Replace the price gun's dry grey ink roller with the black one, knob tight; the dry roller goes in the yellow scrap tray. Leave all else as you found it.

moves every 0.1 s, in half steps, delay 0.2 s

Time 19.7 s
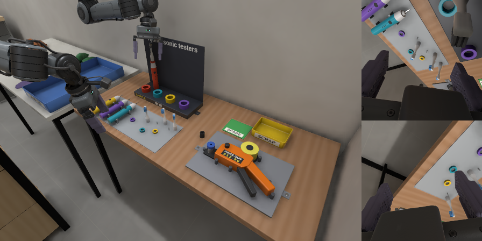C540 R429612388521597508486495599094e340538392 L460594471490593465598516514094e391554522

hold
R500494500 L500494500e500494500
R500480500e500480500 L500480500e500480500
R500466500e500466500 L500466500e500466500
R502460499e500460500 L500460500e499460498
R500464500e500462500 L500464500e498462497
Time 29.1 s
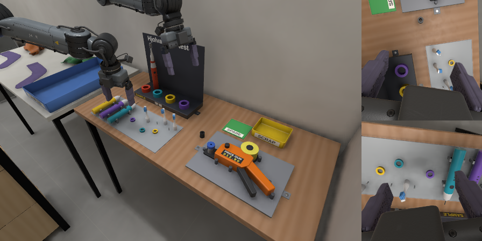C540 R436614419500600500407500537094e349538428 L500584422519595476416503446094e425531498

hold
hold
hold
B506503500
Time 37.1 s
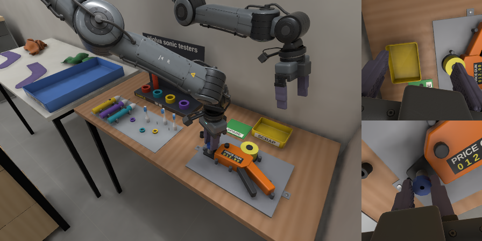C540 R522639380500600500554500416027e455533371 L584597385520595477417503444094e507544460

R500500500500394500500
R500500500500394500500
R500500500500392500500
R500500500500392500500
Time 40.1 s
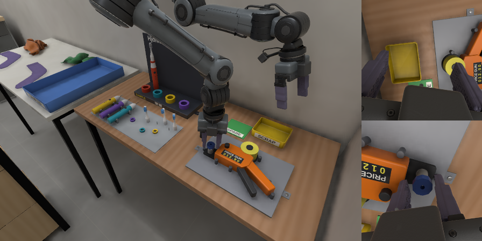C540 R522639380500600500403500525037e468518372 L584597385520595476417503444094e507544460

R499500498500608500500
R500500500500608500500
R498500501500608500500
R500500500500610500500
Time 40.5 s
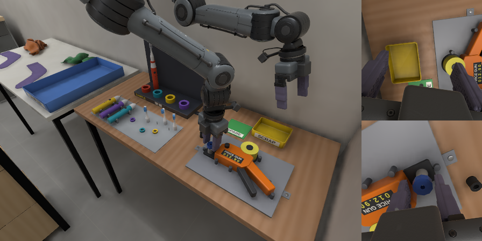C540 R522639380500600500449500586037e465521372 L584597385520595476417503444094e507544460

R500500500500608500500
R501500502500608500500
R500502500500608500500
R499502498498608501500
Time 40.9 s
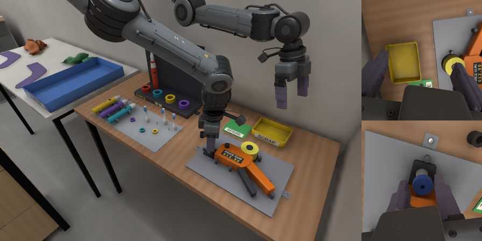C540 R522638380500600500530500595037e463525371 L584597385520595476417503444094e507544460

R500500500498608501500
R501500502500608500500
R500500500500608500500
R498500501500610500500
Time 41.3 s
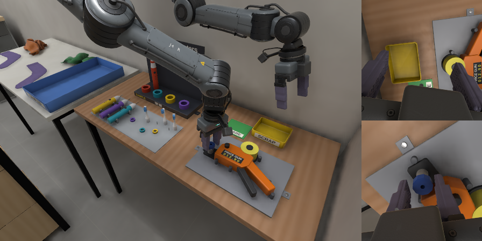C540 R521639380499600500586501552037e460528372 L584597385520595476417503444094e507544460

R501500502499610498500
R500500500499608498500
R500500500500608500500
R500500500500608500500
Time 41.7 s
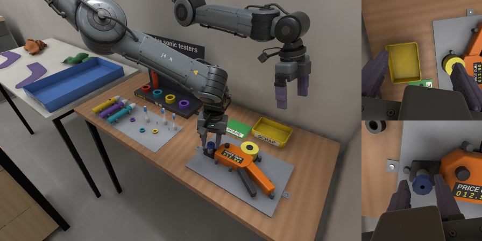C540 R522639380500600500592500461037e455532371 L584597385520595476417503444094e507544460

R501500502500608500500
R500502500500608500500
R500502500500608500500
R500500500500608500500
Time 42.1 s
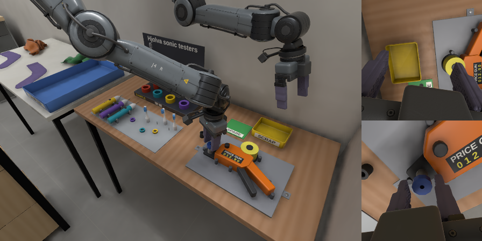C540 R522638380500600500533500406037e450538373 L584597385520595476417503444094e507544460

R501500502499608498500
R501500502499608498500
R500500503500608500500
R500500500500608500500
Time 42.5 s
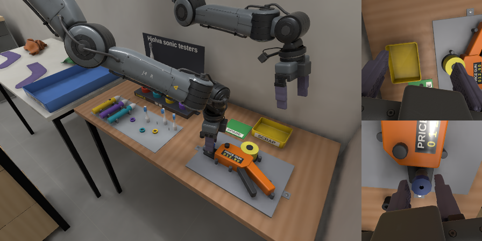C540 R522639380500600500453500412037e443544378 L584597385520595476417503444094e507544460

R500500500499604498500
R500500500497586500500
R500500500498564501500
R503500500500534500500
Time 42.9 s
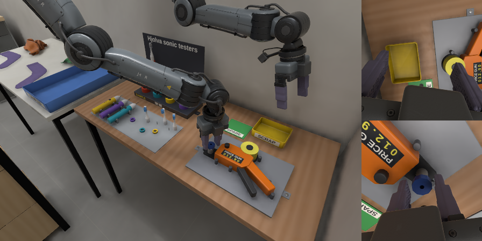C540 R521639380500600500403500475037e439548385 L584597385520595476417503444094e507544460

hold
hold
R500500500500500500484
hold
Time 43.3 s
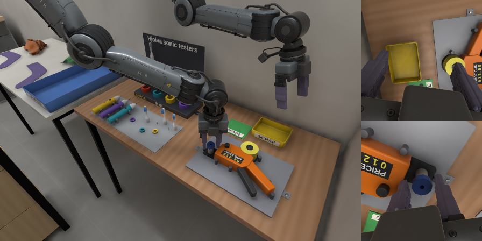C540 R521639380500600500400500505037e439548388 L584597385520595476417503444094e507544460

hold
hold
hold
hold
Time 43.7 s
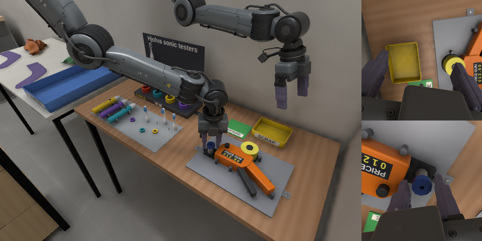C540 R521639380500600500400500506030e439548388 L584597385520595476417503444094e507544460

hold
R500500500500500500493
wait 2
R500500500499474498500
R500500500499446498500
R502500499500420500500
R502500499500400500500e511486464
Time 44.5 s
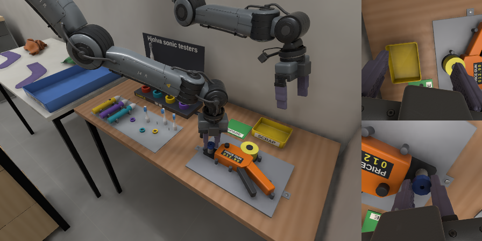C540 R521639380500600500400500498027e439548388 L584597385520595477417503444094e507544460

R500500500500392500500
R499500498500392500500
R500500500502392499500
R500500500502392499500
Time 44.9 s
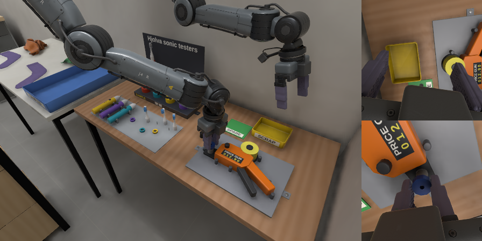C540 R522639380500600500419500441027e441546381 L584597385520595476417503444094e507544460

R500500500500392500500
R500500500500392500500
R500500500500392500500
R500500500500392500500
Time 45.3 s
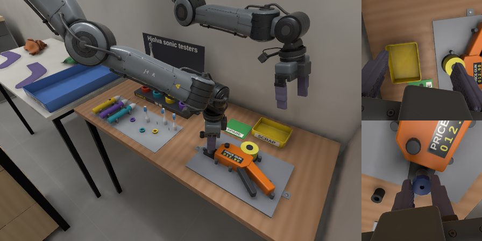C540 R521639380500600500499500400027e446541375 L584597385520595476417503444094e507544460

R500500500500392500500
R500500500500392500500
R500500500501392502500
R500498500501392502500
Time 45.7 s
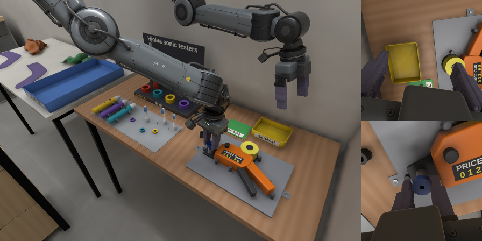C540 R522639380500600500573500432027e452535372 L584597385520595477417503444094e507544460

R500498500500392500500
R500500500500390500500
R500500500500392500500
R500498500500392500500
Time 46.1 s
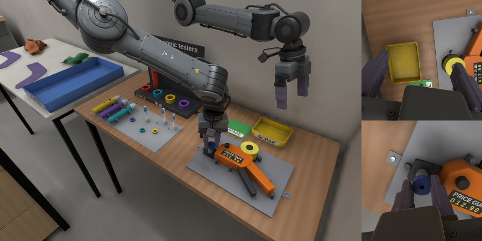C540 R521639380500600500600500508027e457531371 L584597385520595477417503444094e507544460

R500498500500392500500
R500498500500390500500
R500500500498390501500
R502500499498392501500
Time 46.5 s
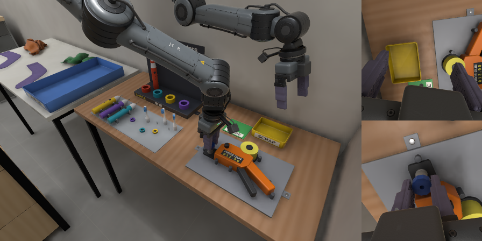C540 R521639380500600500561500579027e460527371 L584597385520595477417503444094e507544460

R502498499500392500500
R500498500500392500500
R500498500498392501500
R500500500500392500500
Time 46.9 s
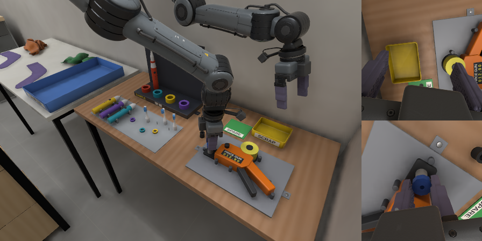C540 R521639380500600500482500598027e464523371 L584597385520595477417503444094e507544460

R502500499500390500500
R502498499499394498500
R500498500499412498500
R500498500500436500510
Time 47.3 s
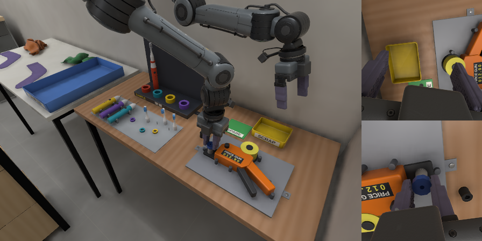C540 R521639380500600500415500553027e466520372 L584597385520595477417503444094e507544460

R502500499500464500500
R502500499499488498500
hold
hold
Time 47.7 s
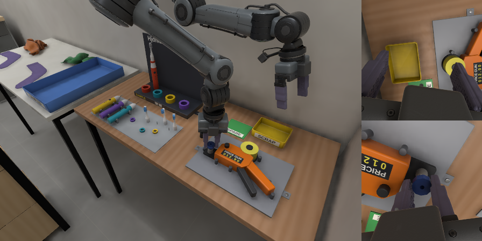C540 R521638380499600501400499505027e468517372 L584597385520595477417503444094e507544460

hold
hold
hold
R500500500500526500500
R500500500500554500500
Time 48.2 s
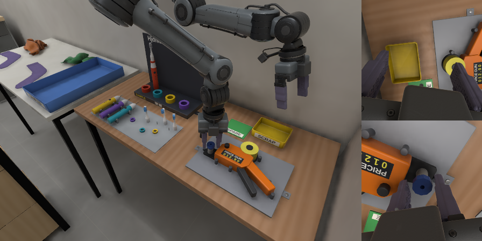C540 R521638380500600500400500505037e468517371 L584597385520595476417503444094e507544460

R500500500500580500500
R500500500500600500500
R498500501500608500500
R498500501500608500500
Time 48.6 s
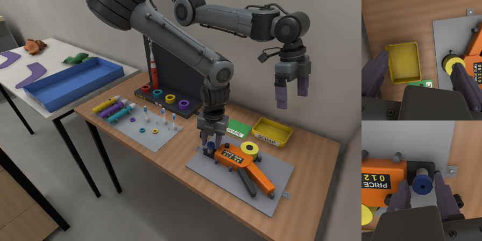C540 R522638380500600500413500550037e467519371 L584597385520595476417503444094e507544460

R500500500500608500500
R500502500500608500500
R500500500500608500500
R500500500500608500500
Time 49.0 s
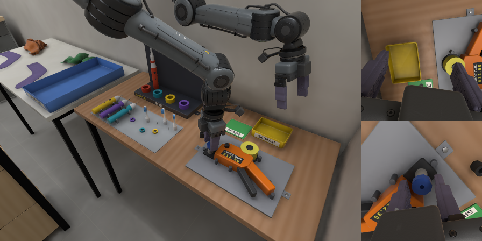C540 R521638380500600500468500595037e464523371 L584597385520595476417503444094e507544460

R500500500500610500500
R500500500500610500500
R500500500500608500500
R500500500500608500500
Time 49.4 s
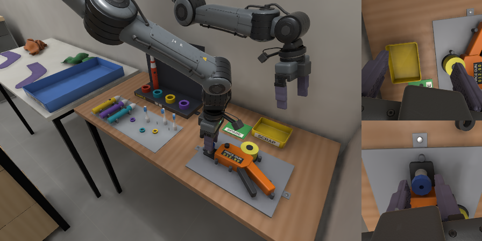C540 R522638380500600500549500587037e462526371 L584597385520595476417503444094e507544460

R498502501500608500500
R500502500500608500500
R500500500500608500500
R500500500500608500500
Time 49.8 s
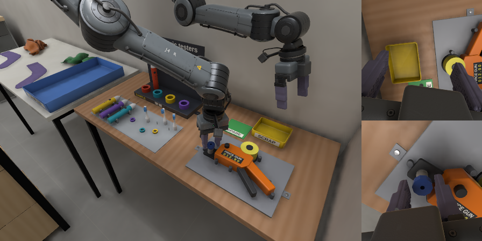C540 R521638380500600500597500522037e458530371 L584597385520595476417503444094e507544460

R500500500500608500500
R501500502500608500500
R501500502500608500500
R500500500500608500500
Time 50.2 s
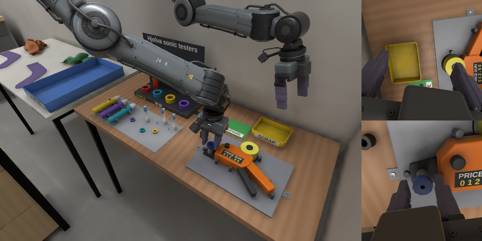C540 R521638380500600500576500435037e453534371 L584597385520595476417503444094e507544460

R500502500498608501500
R500502500498608501500
R501500502499608498500
R500500500499608498500e472524523
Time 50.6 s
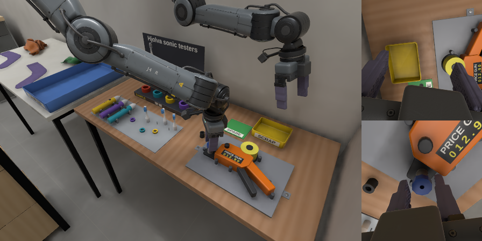C540 R521638380499600500503500400037e448540374 L584597385520595476417503444094e507544460

R498500501500608500500
R501498502500608500500
R501500502499608498500
R500502500499604498500
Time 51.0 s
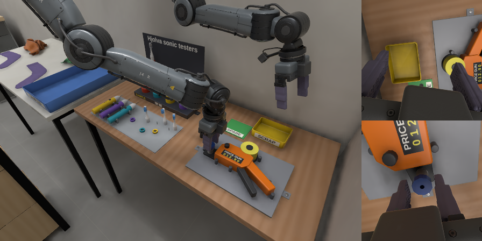C540 R521638380500600500428500431037e442545380 L584597385520595476417503444094e507544460

R500500500500586500500
R500500500500564500500
R503500500497534500500
R500500500498510501500
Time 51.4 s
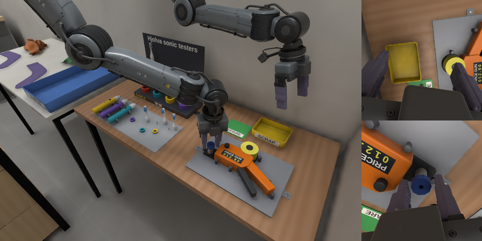C540 R521638380500600501400500495037e438548387 L584597385520595477417503444094e507544460

hold
R500500500500500500484
R500500500
hold
hold
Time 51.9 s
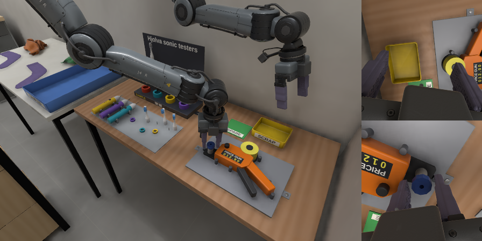C540 R521638380499600500400499506037e439548389 L584597385520595476417503444094e507544460

hold
hold
hold
R500500500500500500492
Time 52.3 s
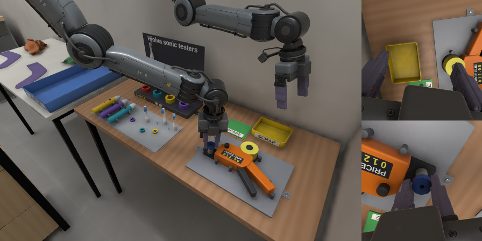C540 R521638380500600500400500506027e439548389 L584597385520595477417503444094e507544460

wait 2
R500500500500474500500
R500500500500444500500
R500500500502420499500e504494469
R502500499502402499500
R500500497500394500500
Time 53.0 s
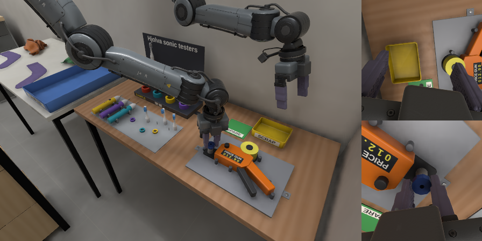C540 R521638380500600500403500477027e439548387 L584597385520595477417503444094e507544460

R500500500500390500500
R500500500502390499500
R500500500502392499500
R500500500500392500500
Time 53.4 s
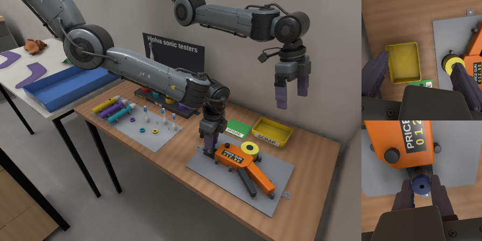C540 R521638380500600500450500413027e442545379 L584597385520595476417503444094e507544460

R500500500500392500500
R500500500501392502500
R499500498501392502500
R500500500500392500500
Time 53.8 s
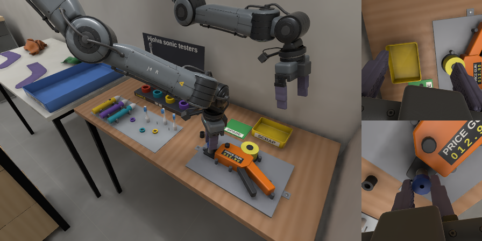C540 R522638380500600500520500402027e447540373 L584597385520595477417503444094e507544460

R498500501500392500500
R498500501501392502500
R500500500501392502500
R500500500500392500500
